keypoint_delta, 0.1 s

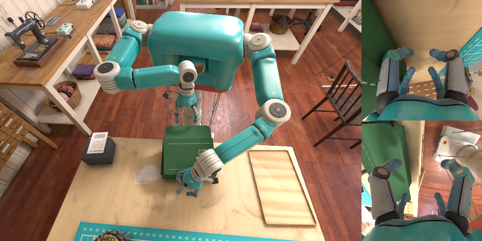R 12 611 473, -1 99 -17, 72 13 69, 96, tips 0 -57 123, 55 0 123, 0 53 123, -55 0 123. L -3 725 178, -42 89 -15, 63 17 -76, 46, tips 0 30 123, 29 0 123, 0 -30 123, -30 0 123. Base. Camera 1683, -2 81 58, 100 2 0

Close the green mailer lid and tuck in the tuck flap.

R502522498510514534490494516t500505500i488500500m500488500r512500500 L500501500i501500500m500499500r499500501
